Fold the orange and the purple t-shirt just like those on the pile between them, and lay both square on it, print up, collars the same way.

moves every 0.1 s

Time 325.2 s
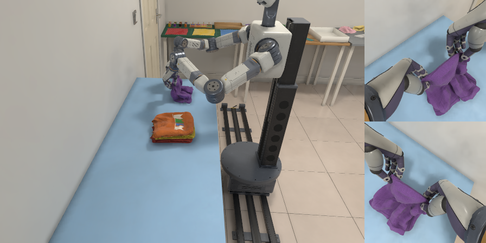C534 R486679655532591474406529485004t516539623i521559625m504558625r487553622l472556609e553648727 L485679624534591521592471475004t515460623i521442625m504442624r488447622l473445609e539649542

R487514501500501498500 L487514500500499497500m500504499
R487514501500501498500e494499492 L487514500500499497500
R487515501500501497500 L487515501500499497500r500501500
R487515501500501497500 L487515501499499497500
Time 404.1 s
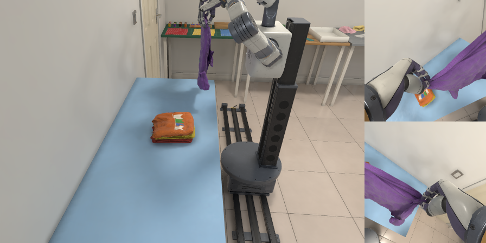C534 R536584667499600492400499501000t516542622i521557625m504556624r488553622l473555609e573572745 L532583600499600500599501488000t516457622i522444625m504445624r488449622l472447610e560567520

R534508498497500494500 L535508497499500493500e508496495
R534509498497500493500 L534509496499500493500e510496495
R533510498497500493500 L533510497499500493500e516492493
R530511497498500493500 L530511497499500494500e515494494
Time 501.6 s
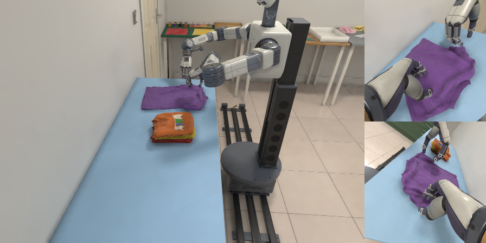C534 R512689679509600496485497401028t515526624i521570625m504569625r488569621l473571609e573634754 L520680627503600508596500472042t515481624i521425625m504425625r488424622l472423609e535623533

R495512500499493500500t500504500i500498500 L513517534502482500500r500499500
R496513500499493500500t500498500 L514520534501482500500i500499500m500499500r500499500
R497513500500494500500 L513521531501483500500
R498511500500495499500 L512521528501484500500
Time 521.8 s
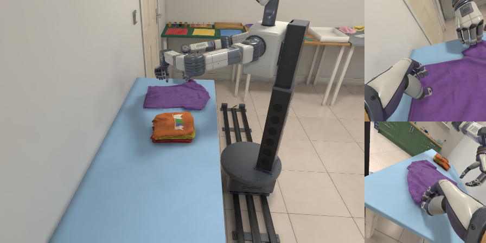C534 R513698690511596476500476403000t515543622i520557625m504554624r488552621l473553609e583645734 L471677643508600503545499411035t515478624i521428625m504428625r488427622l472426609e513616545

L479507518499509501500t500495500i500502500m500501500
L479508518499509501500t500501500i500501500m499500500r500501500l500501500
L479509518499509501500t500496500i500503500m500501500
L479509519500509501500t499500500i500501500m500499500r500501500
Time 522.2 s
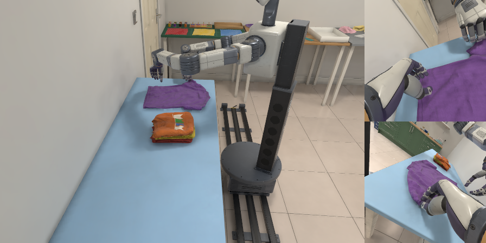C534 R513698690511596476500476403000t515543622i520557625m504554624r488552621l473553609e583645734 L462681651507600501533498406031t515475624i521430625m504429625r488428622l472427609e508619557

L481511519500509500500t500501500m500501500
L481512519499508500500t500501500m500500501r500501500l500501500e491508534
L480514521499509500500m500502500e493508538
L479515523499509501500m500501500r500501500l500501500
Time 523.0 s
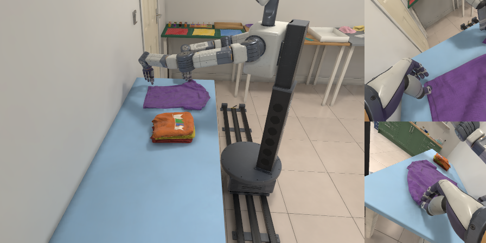C534 R513698690511596476500476403000t515543622i520557625m504554624r488552621l473553609e583645734 L447694668508600498509497400027t515473624i521432625m504430625r488430622l472428609e504630593

L493516506500503501500i500499500m500501500
L497513501t500502500m500501500
L499511499
L499510500
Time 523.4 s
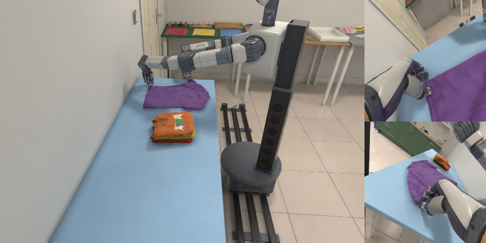C534 R513698690511596476500476403000t515543622i520557625m504554624r488552621l473553609e583645734 L445699669507600498507497400029t515475624i521431625m504431625r488430622l472428609e506633601

L500508500
L500507500
L500505500
L500503500
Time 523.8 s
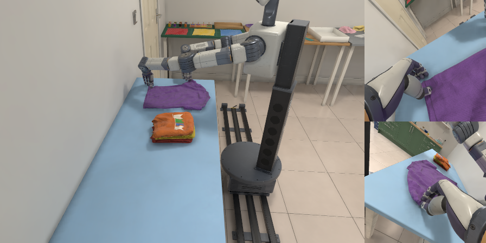C534 R513698690511596476500476403000t515543622i520557625m504554624r488552621l473553609e583645734 L445702669507600498507497400029t515475624i521431625m504431625r488430622l472428609e507634603

L500502500
hold
Lm500500501
L500502499
Lt500500501m500499501
hold
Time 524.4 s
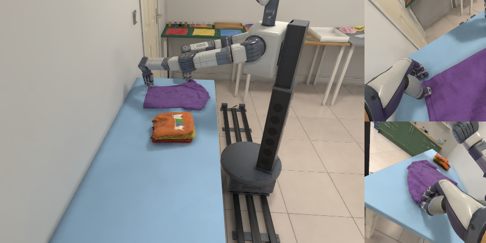C534 R513698690510596476500476403000t515543622i520557625m504554624r488552621l473553609e583645734 L445702669507600498507498400029t515475625i521431625m504432625r488430622l472428609e507635603

hold
L500503498499500500500t500497499i500501500m500501500r500506500l500506500
Lt501492498i500503499m500502499
L500503497t501488497i500506499m500504499
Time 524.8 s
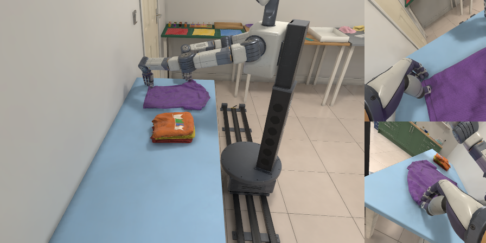C534 R513698690510596476500476403000t515543622i520557625m504554624r488552621l473553609e583645734 L445702669507600497507497400025t515472624i521432625m504432625r488435622l472433609e507634603

L500502496499500499500t501491498i500504499
L500502496t501492498i500504499m500503500l501501500
L500501497t500494498i500503499m500502500r500502500l500502500
L501501496498500500500t500495499i500503500m500502500l500502500
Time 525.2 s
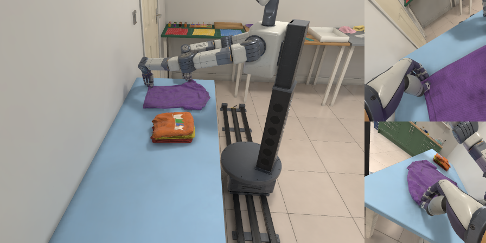C534 R513698690511596476500476403000t515543622i520557625m504554624r488552621l473553609e583645734 L445702668507600497507496400009t516461621i521438624m504436624r488437622l472435609e506635602

L501501496i500503500m500502500l500502500
L500501496498500500500t500498500m500502500r499502500
Lt500498499i500503499m500502500l500502500
L500501499t500497500m500502501r500502500l500502500
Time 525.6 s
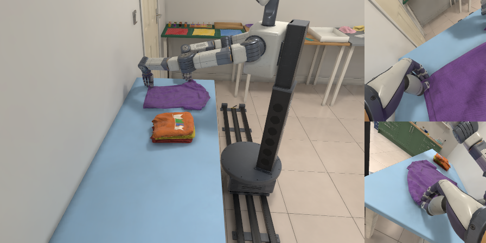C534 R513698690511596476500476403000t515543622i520557625m504554624r488552621l473553609e583645734 L446702666507600494507494400003t516458621i521441623m504439623r487440622l472438609e506634601

Li500502500r500502500l500502500
L500499499m500501500
L500497499t500497499i500503500m500502500r500502500l500502500
L500494499m500503500r500502500l500502500
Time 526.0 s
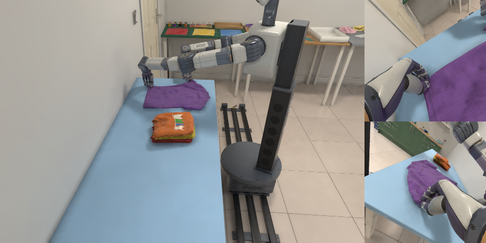C534 R513698690511596476500476403000t515543622i520557625m504554624r488552621l473553609e583645734 L446701666507600494507494400000t516456621i521442624m504441624r487442622l472440609e506634600

L500492499t500497499r500502500l500502500
Lt500496499i499504499r500502500l500502500
Lm500501500
Lm500501500r500502500
Lt500495499i500505499m500502500l500501500
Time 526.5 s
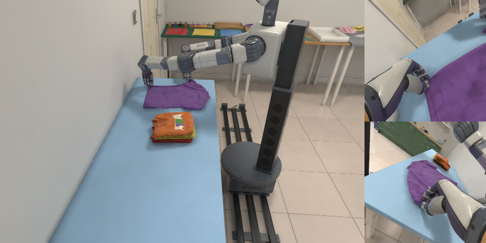C534 R513698690511596476500476403000t515543622i520557625m504554624r488552621l473553609e583645734 L446700666507600494507494400000t516456621i520442624m504443624r487444622l472442609e506633599

hold
Lt501495498r500501500l500502500
Lt501494497i500506498m500502499r500502500
Ll500502500
L501499501i500506498
hold
L500500500
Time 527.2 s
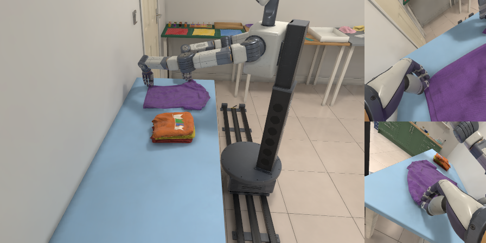C534 R513698690511596476500476403000t515543622i520557625m504554624r488552621l473553609e583645734 L446699666507600494507494400000t516456622i521443625m504445624r487447622l472445609e505633599

hold
hold
R500499500
R500496499 L500499499
R500491498501500500500 L500498499
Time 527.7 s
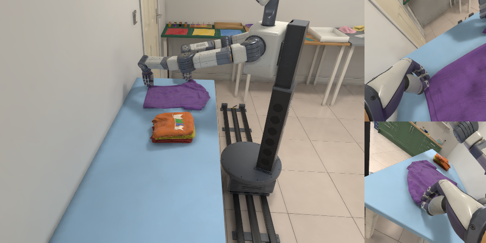C534 R513698690511596476500476403000t515543622i520557625m504554624r488552621l473553609e583645735 L446699666507600494507494400000t516456621i521443625m504445624r487447622l472445609e505633599

R500485495503500500500 L500496498501500500500
R501481492504500500500 L500495498t500494498
R501477488505499500500 L500494496502500500500
R501474484506499500500 L501494494503500500500
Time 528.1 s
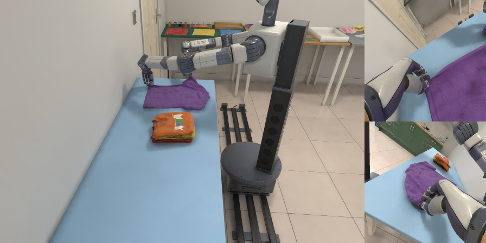C534 R513692688511597480500480402000t515543622i520557625m504554624r488552621l473553609e583642737 L446698665507600495507495400000t516456622i521443625m504445624r487447622l472445609e505632596

R501473478508499500500 L501495492503500500500
R502474473509499500500e490479498 L501495491503500500500e498496484
R503478468510498500500 L501496491503500500500
R503483465511498500500 L500496490503500500500
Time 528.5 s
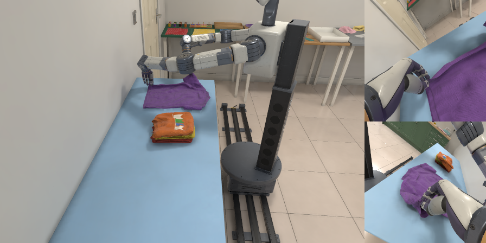C534 R514680677511599494502493400000t515543622i520557625m504553624r488552621l473553609e579634736 L446695662507600500507500400000t516456622i521443625m504445624r487447622l472445609e504631589

R503487462511499500500 L501497489504500500500
R502489459512499501500 L500497488504500501500
R503495460512498501500 L501499487504500501500
R503501461511498501500e481485473 L501500488504500500500
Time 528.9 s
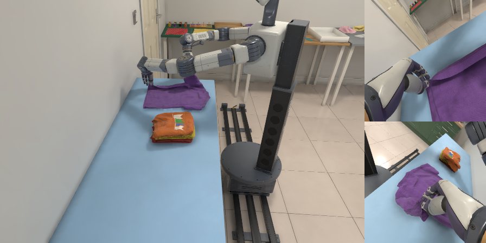C534 R515676662510599511504510401000t515543622i520557625m504553624r488552621l473553609e572627727 L446694657506600505507505400000t516456622i521443625m504445624r487447622l472445609e505632581

R503507463510499501500 L501501488505500500500
R503510465509499501500 L501501489504500500500
R503513470508499500500 L501503490503500500500
R502514474507499500500 L500503492503500500500
